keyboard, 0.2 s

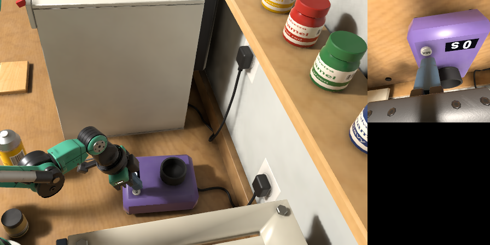R -32 666 395, 42 90 8, -20 0 98, 0. Camera 764, 8 75 65, 99 -10 0

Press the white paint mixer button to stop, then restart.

> f5
